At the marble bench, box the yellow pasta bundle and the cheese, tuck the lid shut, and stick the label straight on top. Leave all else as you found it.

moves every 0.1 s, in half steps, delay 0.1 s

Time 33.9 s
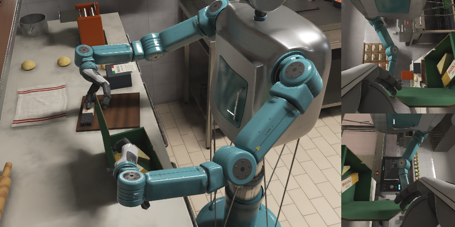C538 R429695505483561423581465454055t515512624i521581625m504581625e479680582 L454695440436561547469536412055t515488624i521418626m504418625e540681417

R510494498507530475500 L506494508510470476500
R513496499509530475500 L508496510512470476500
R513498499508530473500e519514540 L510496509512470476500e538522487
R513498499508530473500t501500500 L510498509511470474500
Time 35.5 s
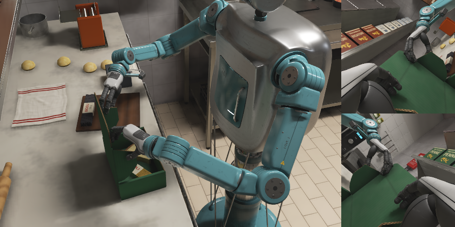C538 R442693497478579443488440421056t514511625i521581625m504582626e491690600 L458693455446579528561560448056t514490625i521419626m504418626e561698419

R504500479495490498500m501500500 L491500519505510502500t502494499i500504499m500503499
R496498502497492497500t503503500m501500500 L498498496504508500500t502502499i500495500m500498500
R483494533495488493500 L509494464507512497500t501505500
R471490560493482488500 L515490437514518497500t501505500
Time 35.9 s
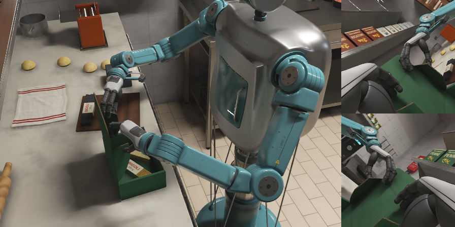C538 R443693494484578440492438422056t517511625i521581625m504582625e490690599 L457693457448578535558562447051t515487624i521421625m504420625e559697418

R461486574491480482500m500499500 L520488418519520494500
R461486574489482479500t500502500 L520488418522518491500m500499500
R470494549491494473500t498500500 L511492442524506486500t500499500
R481502521493510468500t497499500 L497502473526492479500
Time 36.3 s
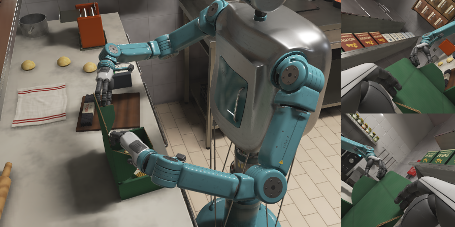C538 R436691508502574433493433426054t518513625i521581625m504582625e489687600 L461690442457574551554567449056t515490624i521418625m504418625e559693414

R486508503496518465500 L491508489524482475500
R487508501498520464500 L491508493523480473500
R487510499498520464500 L491508493523480473500
R487510501498520464500e501492513 L490510491524480475500
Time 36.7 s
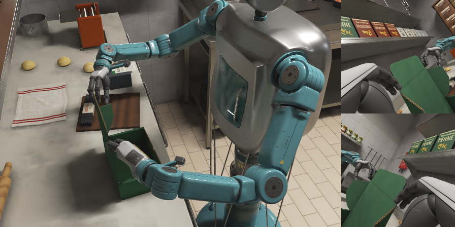C538 R433692510512571430467437430054t515512625i521581625m504582625e489688601 L460691440463571560571563468056t516489624i521418625m504418625e560693414

R487510501498520464500 L490510491524480475500
R489508500499520466500 L491510493524480475500
R494510492500518470500 L492510501521482476500
R501510482504516472500 L490512513516484476500
